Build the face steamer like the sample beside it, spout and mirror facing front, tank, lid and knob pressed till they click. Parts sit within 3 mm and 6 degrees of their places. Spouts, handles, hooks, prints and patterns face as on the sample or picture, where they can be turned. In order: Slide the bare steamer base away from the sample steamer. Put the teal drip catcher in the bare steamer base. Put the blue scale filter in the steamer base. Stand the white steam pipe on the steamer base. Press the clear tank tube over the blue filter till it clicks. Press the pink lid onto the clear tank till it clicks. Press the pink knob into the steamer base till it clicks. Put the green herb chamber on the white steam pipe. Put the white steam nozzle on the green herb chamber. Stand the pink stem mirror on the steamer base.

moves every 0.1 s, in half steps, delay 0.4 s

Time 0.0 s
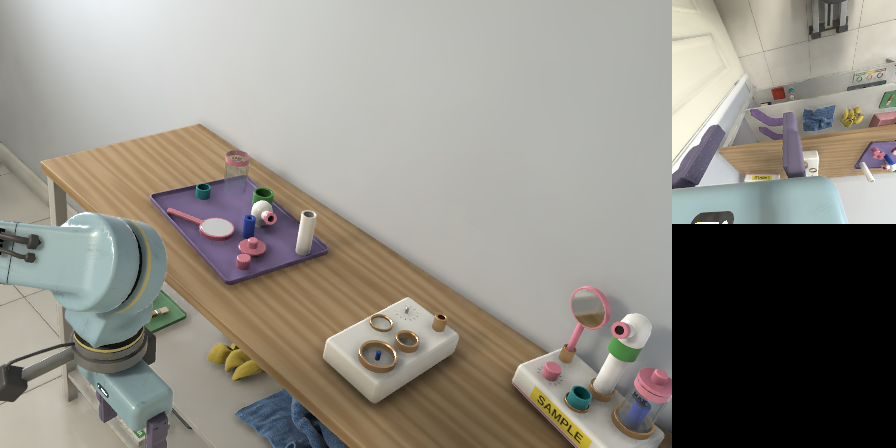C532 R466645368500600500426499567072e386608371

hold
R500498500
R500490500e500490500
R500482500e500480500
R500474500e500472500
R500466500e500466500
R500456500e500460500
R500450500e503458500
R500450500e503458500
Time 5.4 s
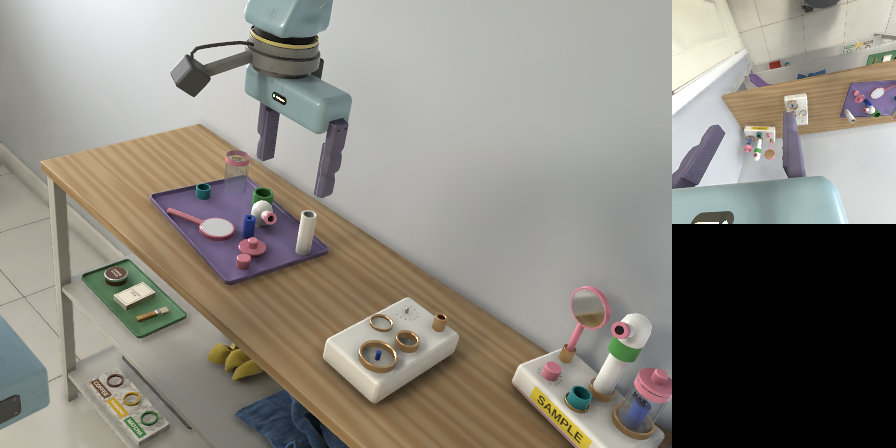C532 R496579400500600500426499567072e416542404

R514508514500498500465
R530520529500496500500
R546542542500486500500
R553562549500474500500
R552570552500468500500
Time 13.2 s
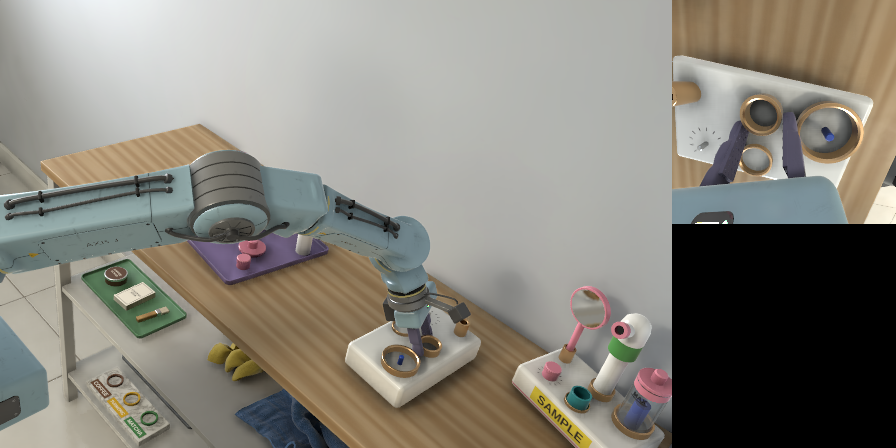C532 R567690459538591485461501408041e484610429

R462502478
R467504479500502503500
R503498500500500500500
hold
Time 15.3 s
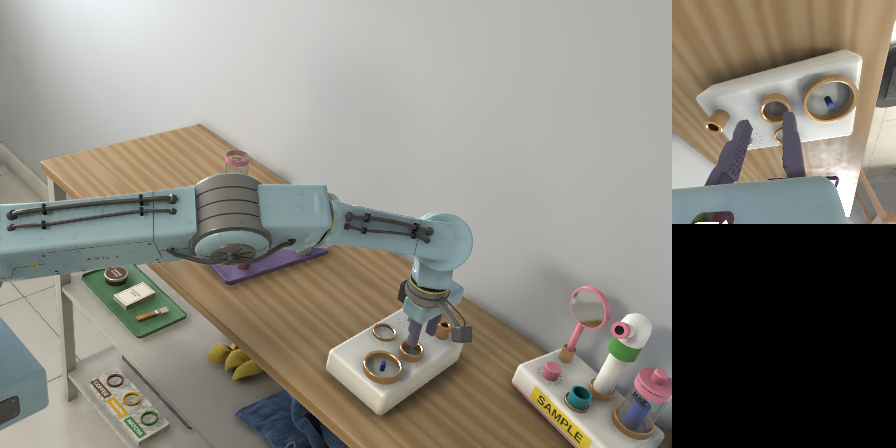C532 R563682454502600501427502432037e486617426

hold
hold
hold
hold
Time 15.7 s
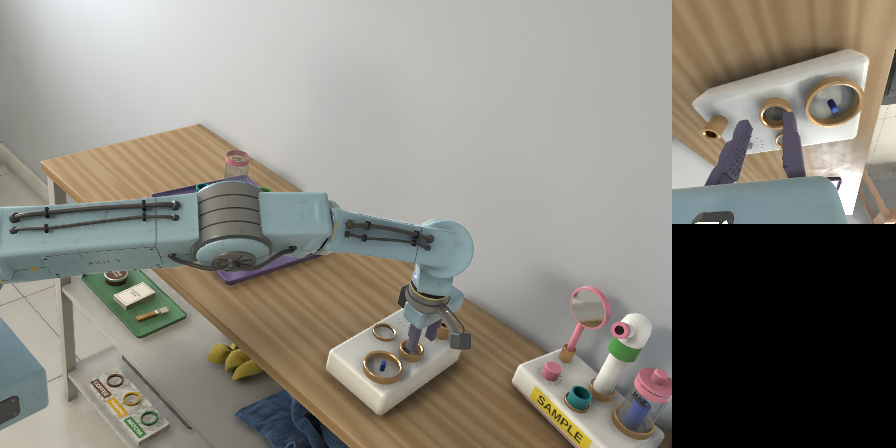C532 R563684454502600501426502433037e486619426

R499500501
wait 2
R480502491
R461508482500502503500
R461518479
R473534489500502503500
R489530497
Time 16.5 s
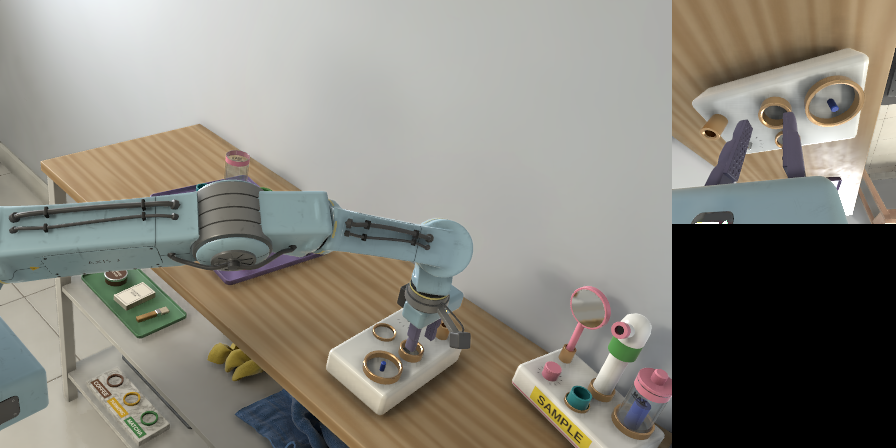C532 R563684454502600501426502433037e486619426

R500520500
hold
hold
hold
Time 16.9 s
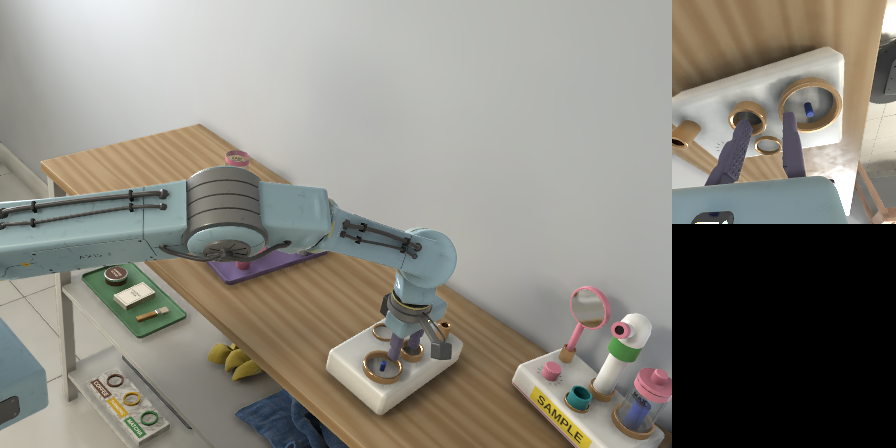C532 R555688451500600501425501433037e485610419

R500500500500500500479
hold
hold
hold
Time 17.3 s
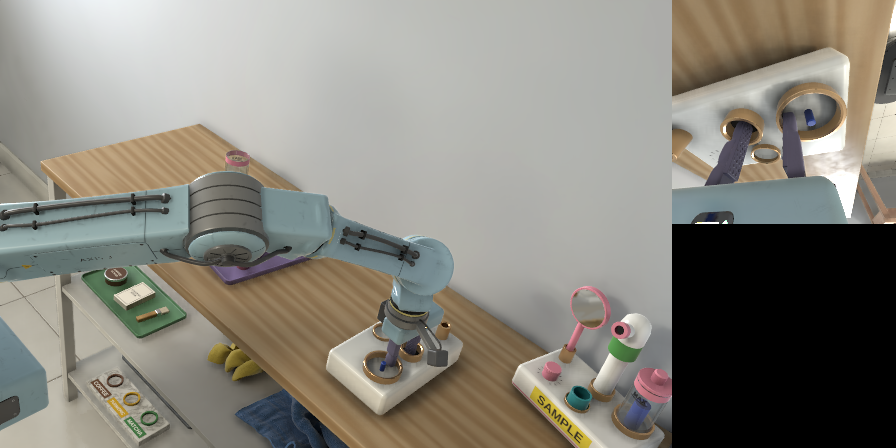C532 R555691451500600501425500434037e485612419

hold
hold
R497500500
R490500501
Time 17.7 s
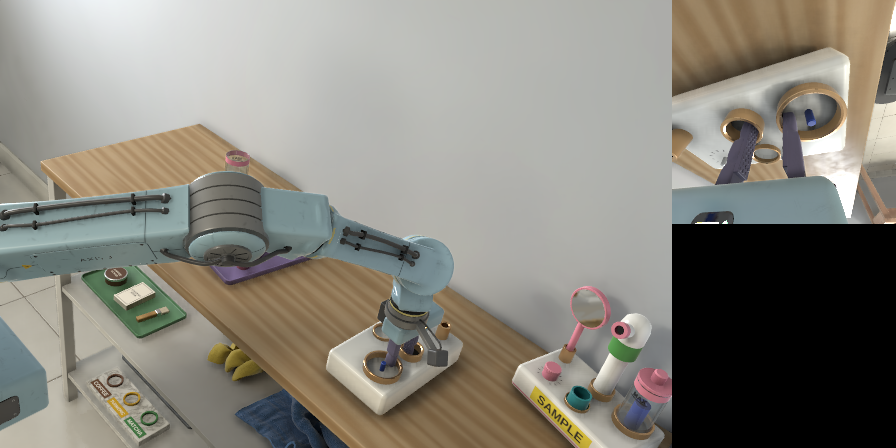C532 R555691452500600501425501434030e485612419

R482500501
R472500502e495480483
R463500502
R462500503
R457502505
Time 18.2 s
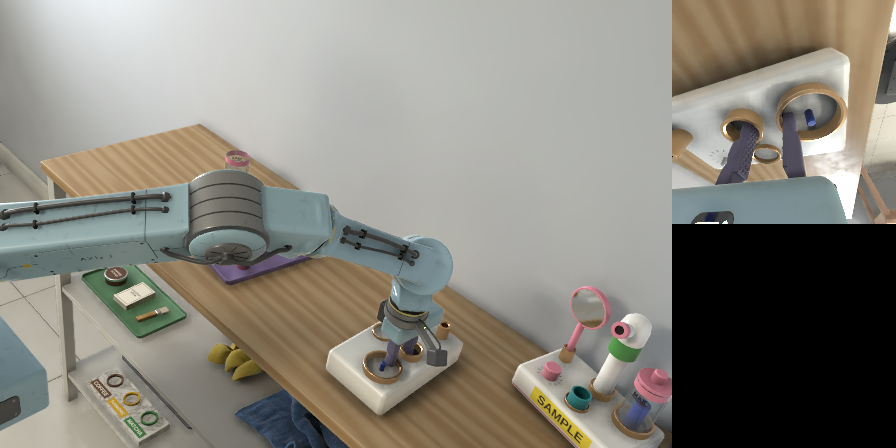C532 R555691451501600501425501434030e485610418

R460502505
R462502503
R467502503
R479500504
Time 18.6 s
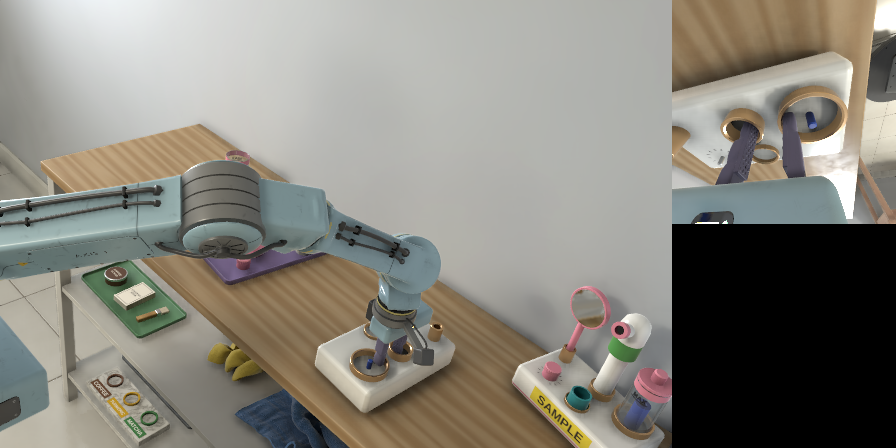C532 R549690451501600500424501435029e483605415

R483502502
hold
hold
hold
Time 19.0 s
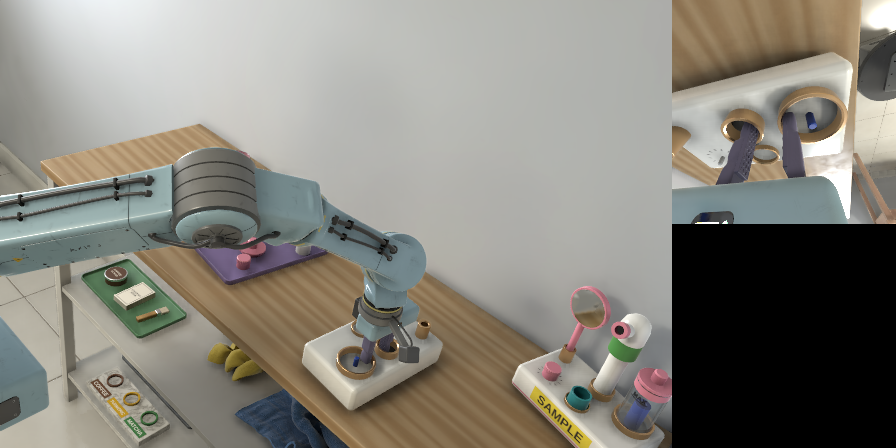C532 R545691452500600501424501435029e482602414

hold
R500500500500500500500
hold
hold
hold
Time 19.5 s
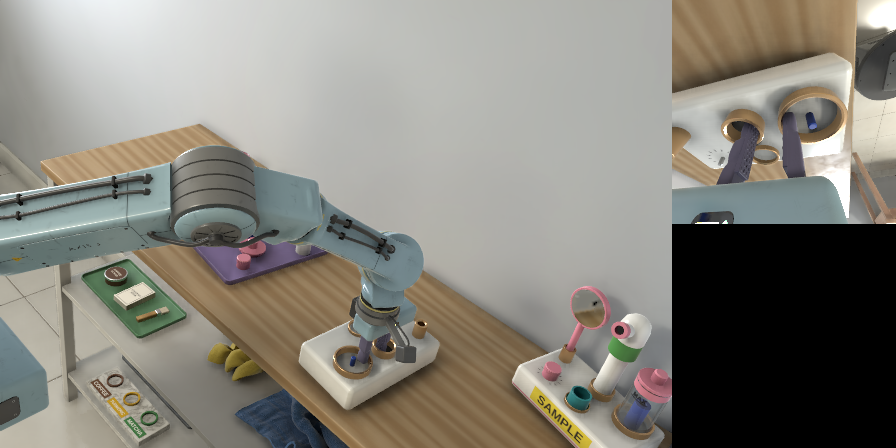C532 R544691452500600501424501435029e482601414

R500500500500496500510
hold
hold
hold
R497500500
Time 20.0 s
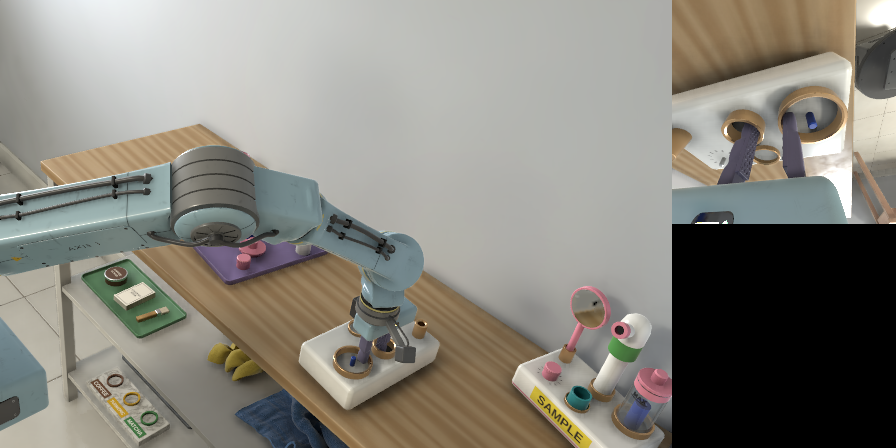C532 R544691452500600500423500436028e482601414

R493500498500498500500
R489492503500496500500
R488468508
R482452522
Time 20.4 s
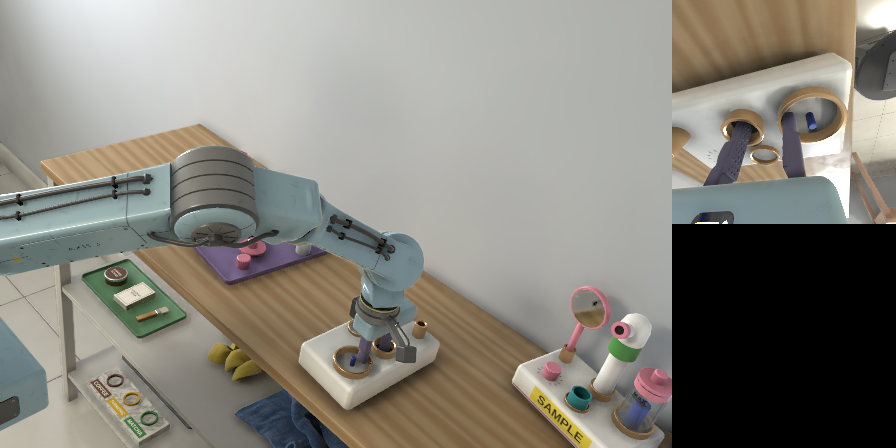C532 R544691452500600500424500435038e482601414

R459454556501504501500
R443470579501508501504
R440488588500514500500
R438496586500518500500
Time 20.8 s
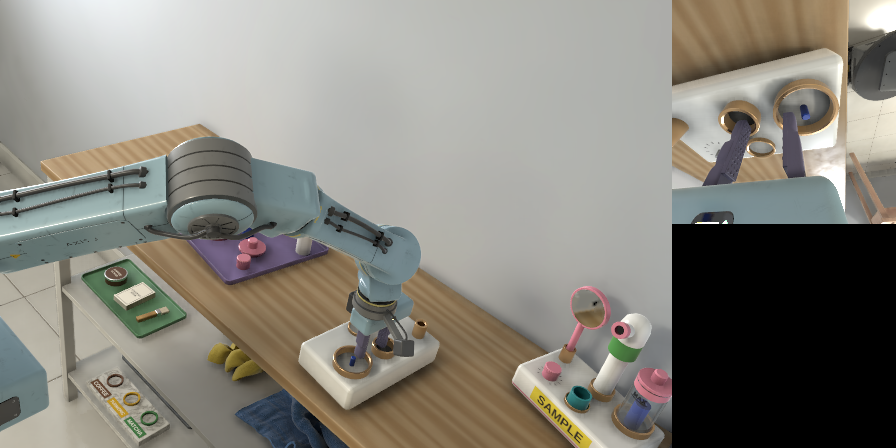C532 R541685453500600500425500434038e480596414

R438500586500520500500
R438504586500522500500e483488552
R437504588500522500500
R438504586501520499500
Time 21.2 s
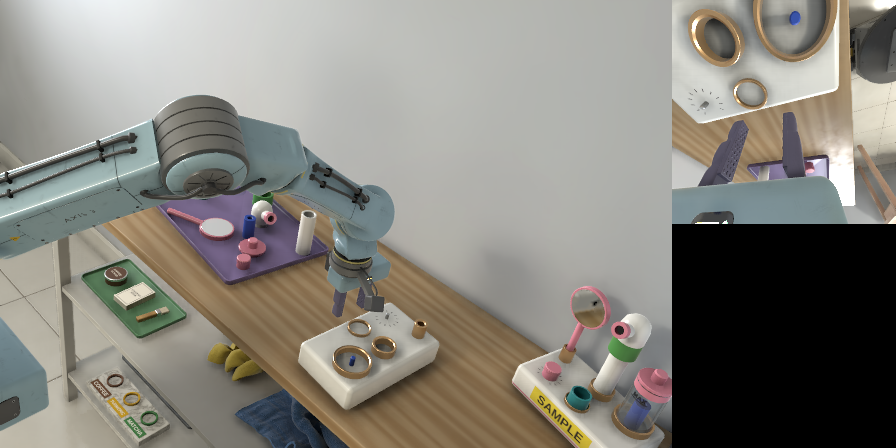C532 R528681472500600500419500441042e475589425

R438506586500520500500
R437506588500520500500
R437506588500520500500
R438504586500520500500
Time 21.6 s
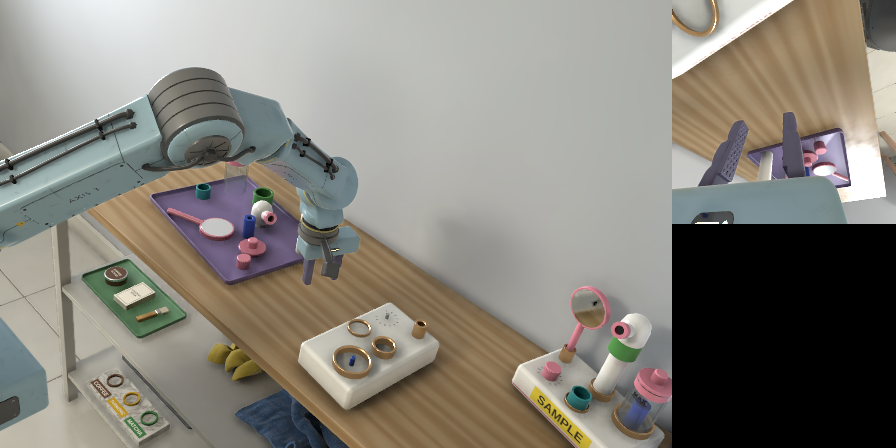C532 R514682491500600500410500455042e471586437

R440504588500522500500
R438504586500522500500
R438504586500520500500e473516559
R437504588501520499500
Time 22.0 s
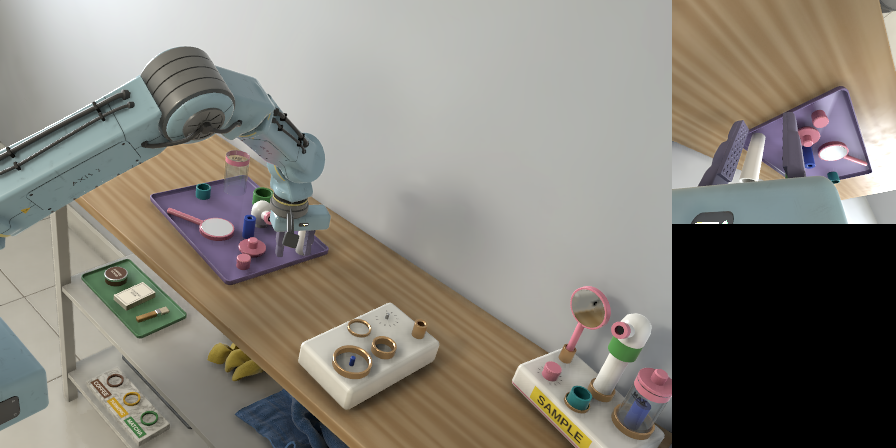C532 R501683508500600500405500468042e466586448

R438506586501520499500
R437506588500520500500
R437506588501520501500
R437506588501520501500
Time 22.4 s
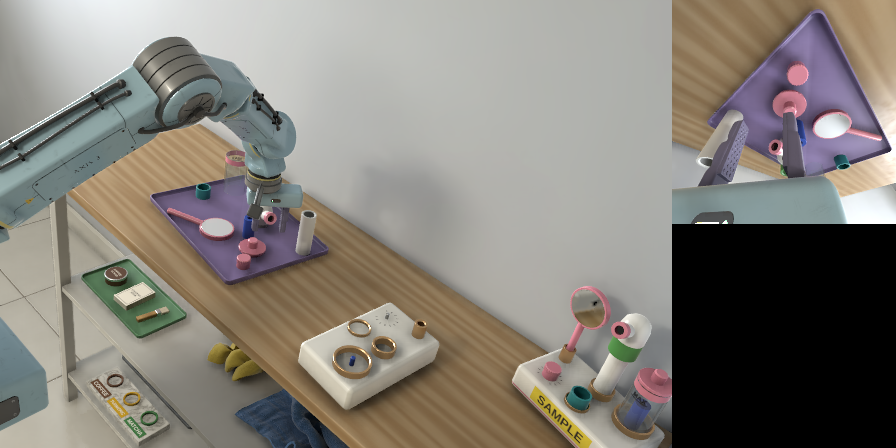C532 R488684527500600500401500484042e460589462

R437504588500520500500
R437506588500520500500
R437508588501520499500
R438512586501518499500
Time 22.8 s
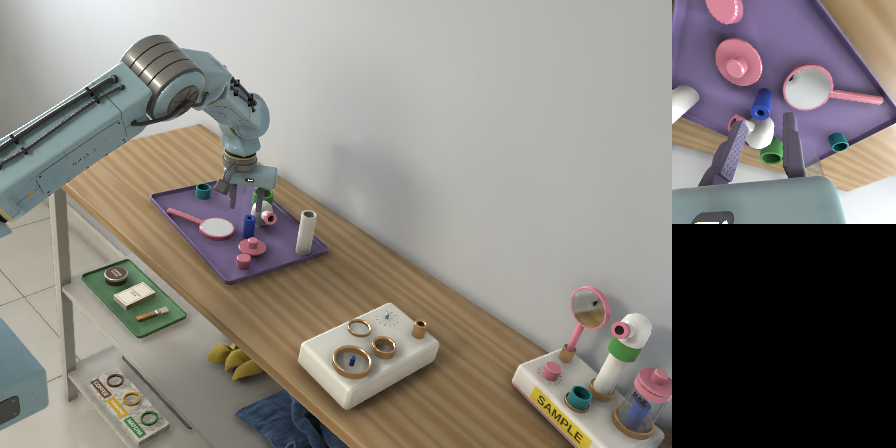C532 R474685546499600500400499500042e452594477

R437518585500514500500
R446524574500508500500
R465528550500504500500
R481526526
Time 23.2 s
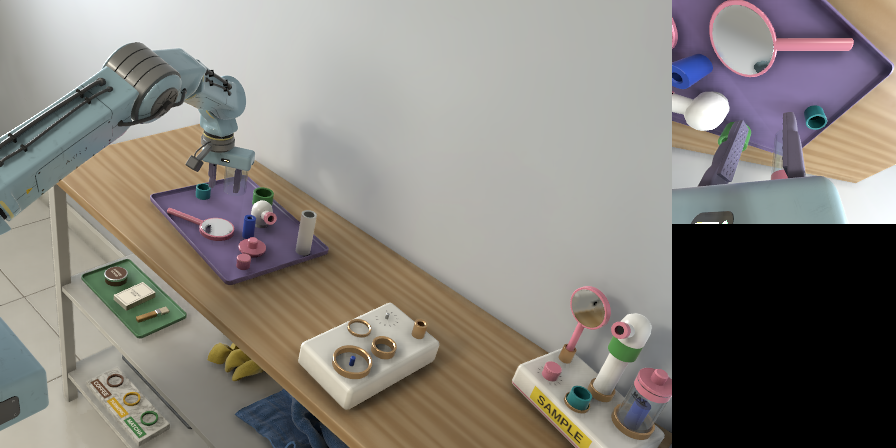C532 R460687565500600500401500516042e441603491

R494518511
R500510503
hold
hold
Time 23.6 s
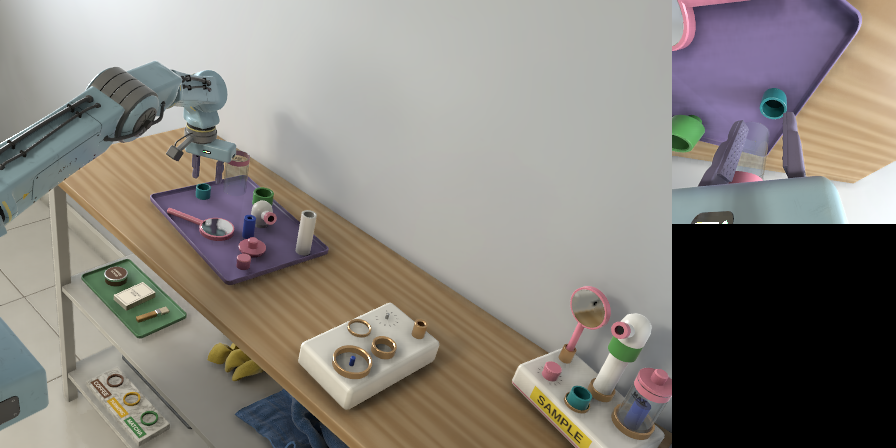C532 R450692579499600499402499522042e430619503

R500500500
hold
hold
R497520497501500501500
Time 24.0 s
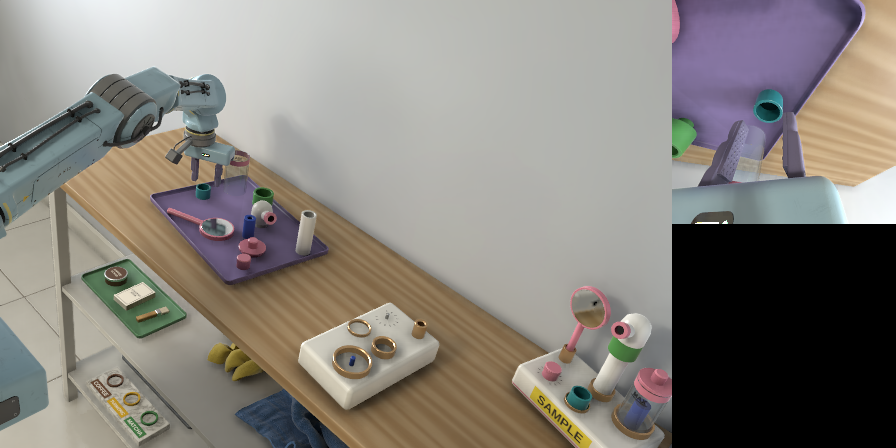C532 R450694580499600500402499522042e429622504

R496538496
R500534497
R503520500
R504510499
R501504499
hold
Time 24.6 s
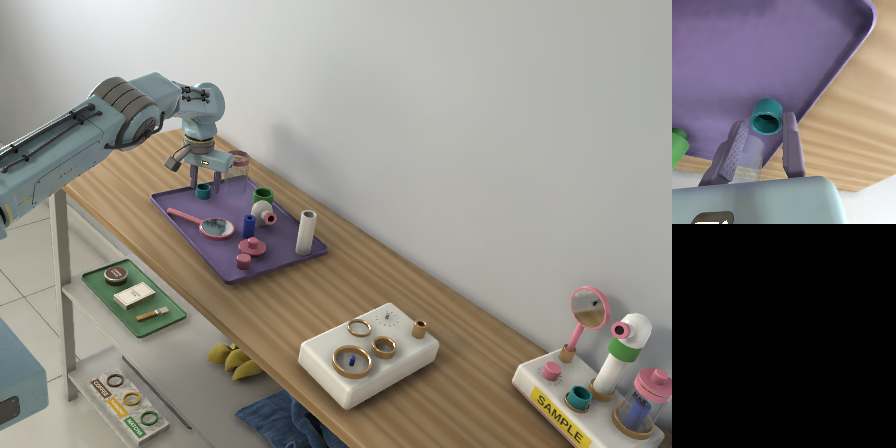C532 R449700579499600500402499522042e430624504

R499500501501500499482
R500500500
hold
hold
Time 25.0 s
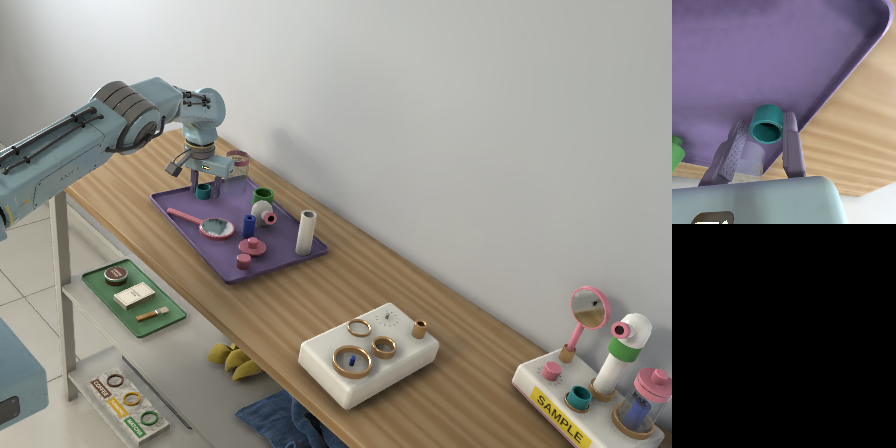C532 R450701579499600500402499522042e430625504

R500496500
R504474496
R510452488
R529442464499502501500
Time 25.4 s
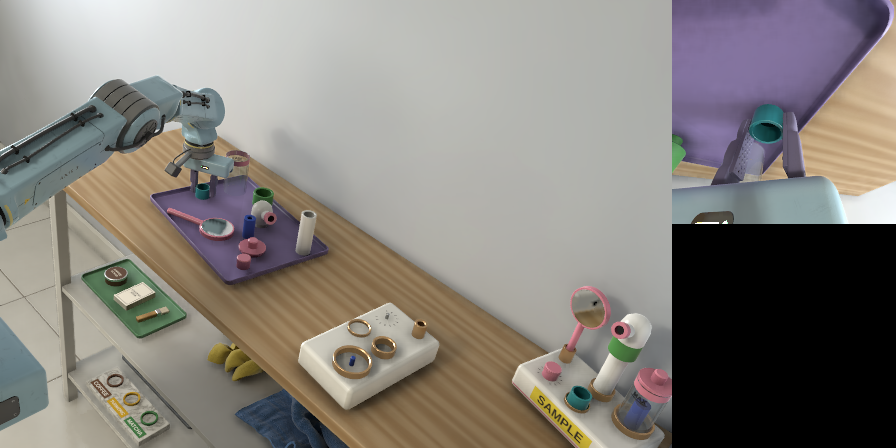C532 R450701579499600501402499522033e430624504

R550448442499504501500e545424452
R561460428500506500500e555426442
R563472424500506500500
R564482422499508501500
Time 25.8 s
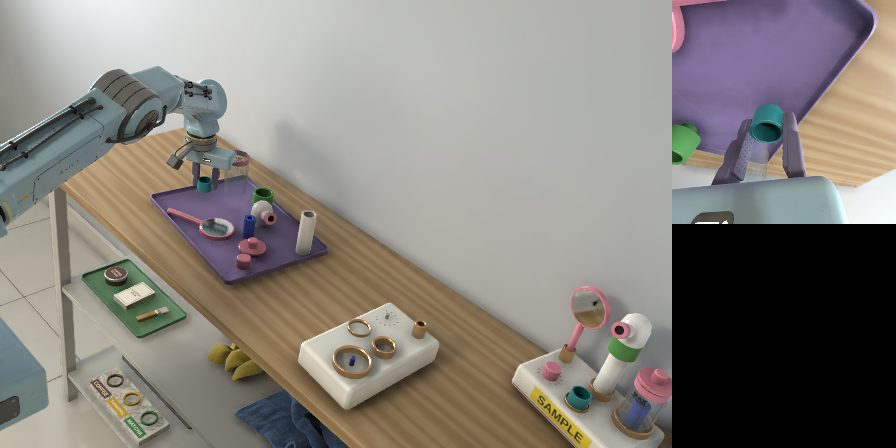C532 R451694577499600501402499522033e431619502

R567488420499508501500
R568492418500508500500
R567494420500508500500
R564494420500510500500
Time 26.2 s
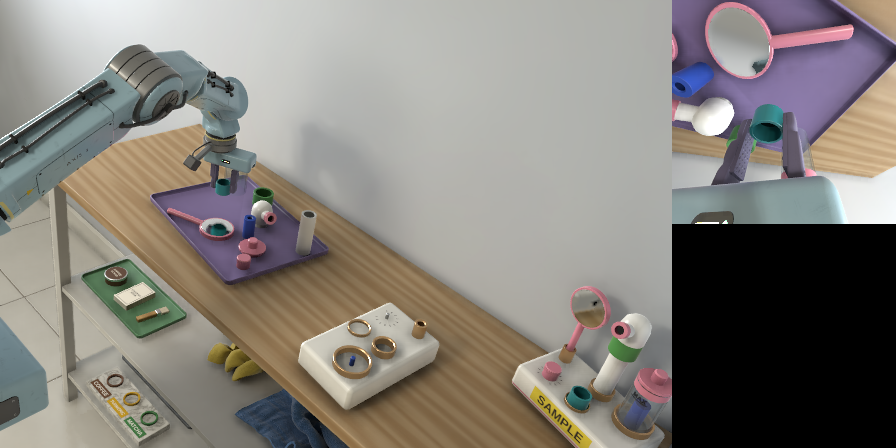C532 R466686559499600501404499527033e444601488

R566494421500508500500
R566492421500508500500
R567494420500508500500
R567494420500508500500
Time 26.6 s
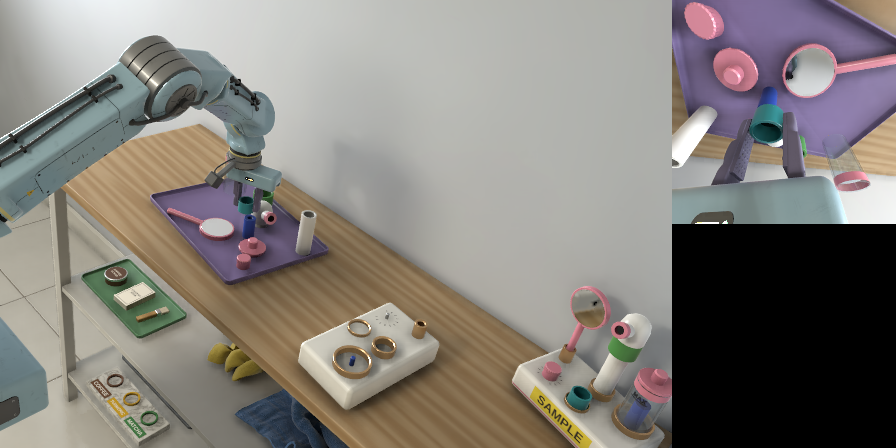C532 R481684541499600501406499533033e452593475

R564494420500508500500e531490446
R566494421499508499500e531492446
R566494421499510499500
R566492421500508500500
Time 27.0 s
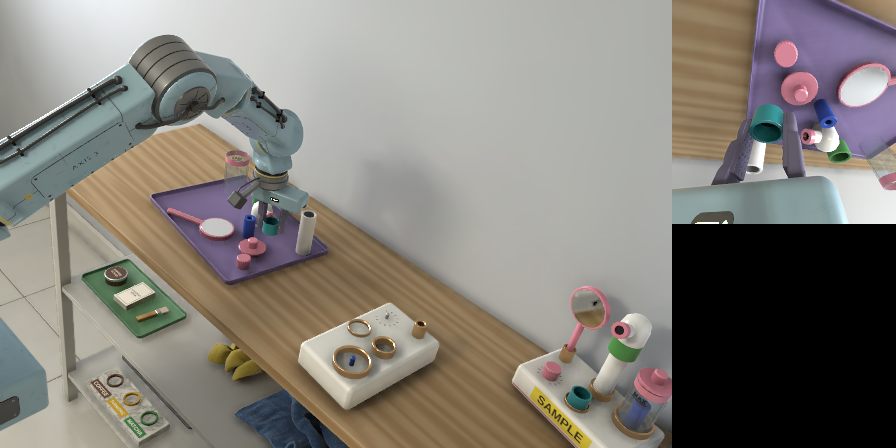C532 R496683524499600501408499539033e459589464

R566494421500508500500
R566494421500508500500
R564494420500508500500
R566496421500508500500
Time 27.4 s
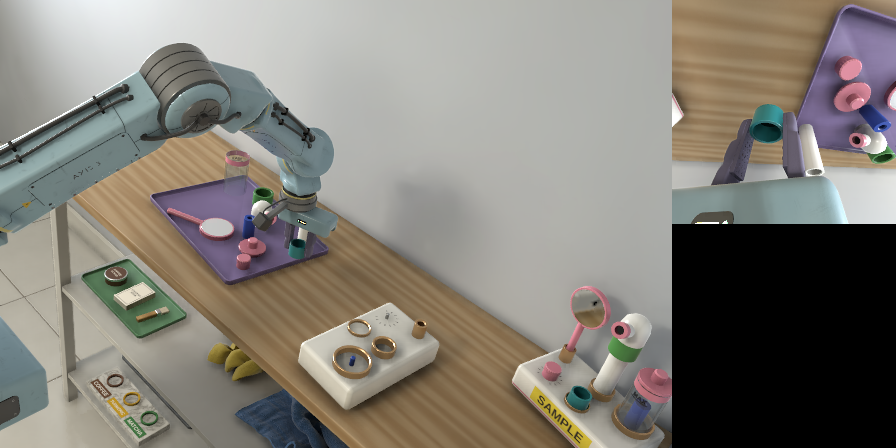C532 R508682508500600501410499544033e464588455

R566500421500508500500
R563508424500506500500
R558512428500504500500
R541518450
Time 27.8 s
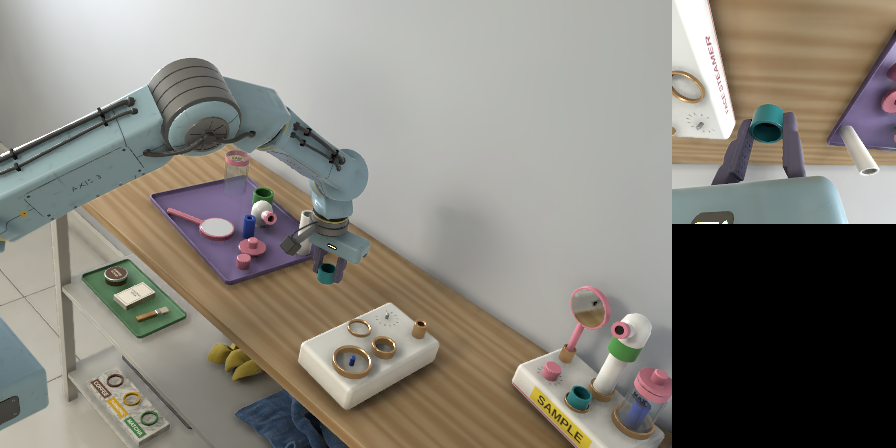C532 R523680490500600501413499550033e469588444

R523524472
R512520489
R503514497
hold
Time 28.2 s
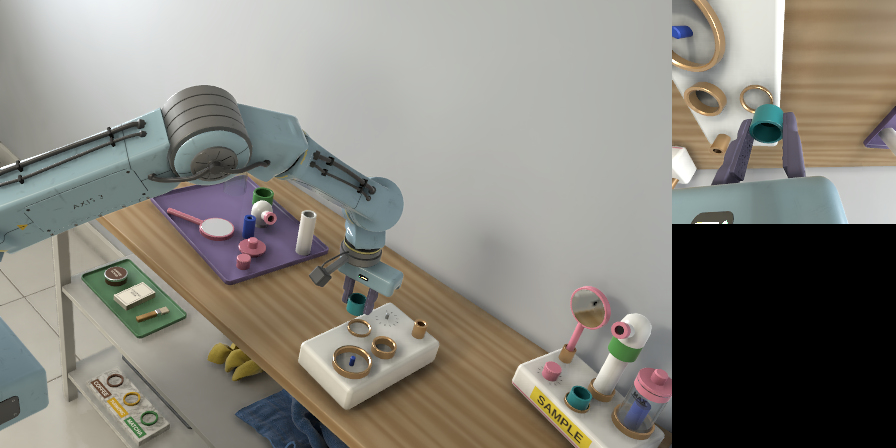C532 R536682474499600502415499553033e475593435

hold
hold
hold
hold
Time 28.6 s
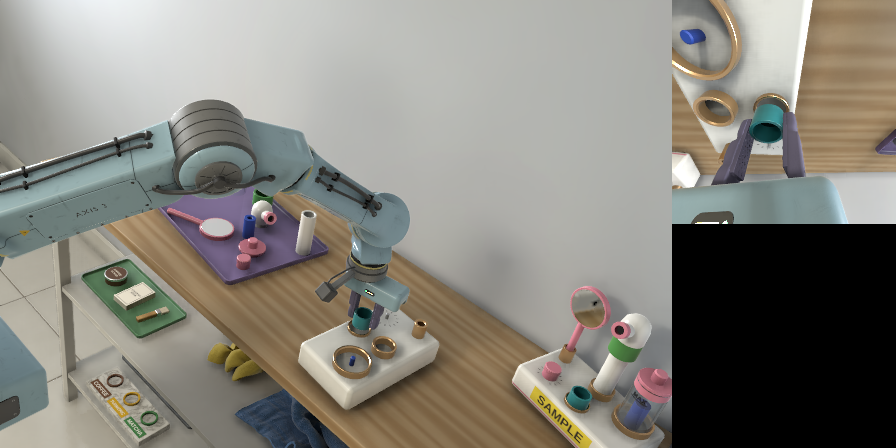C532 R539686472500600502415499553033e477596433

R499502499
R499504499
R499508499
R497510500
R499512499
R500512500
R500508500
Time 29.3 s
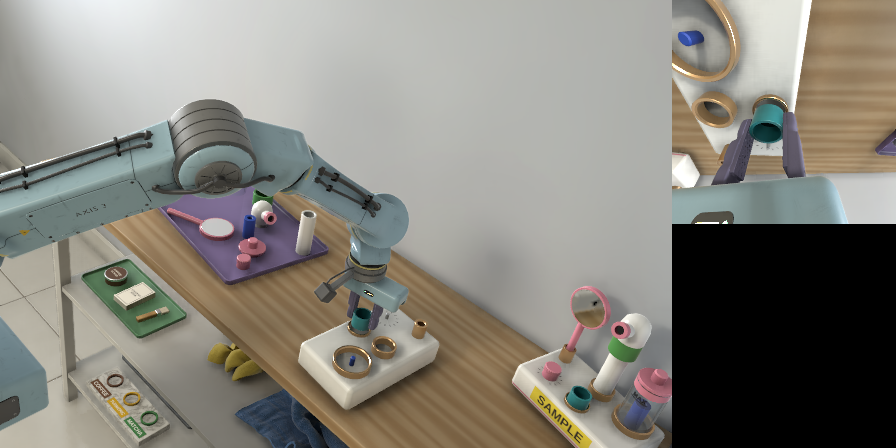C532 R538686472500600502415499553033e477596433

hold
hold
R500502500500500500511
hold
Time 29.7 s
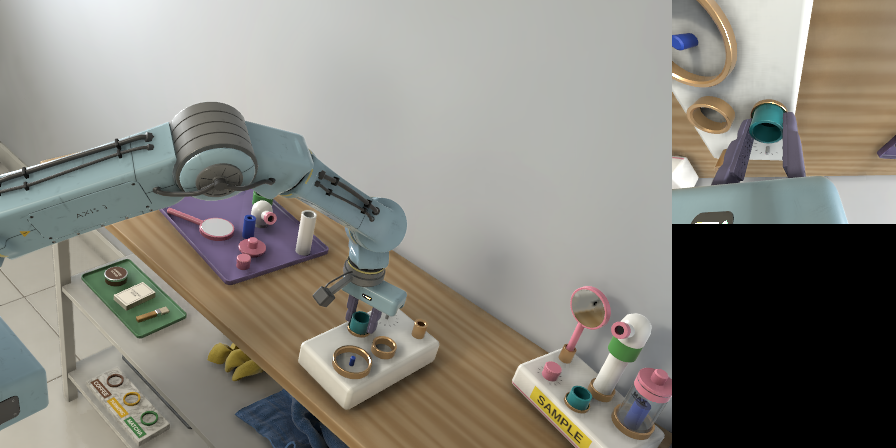C532 R538689472500600502415499553033e478597434

hold
R500500500
R499500501
R497500503
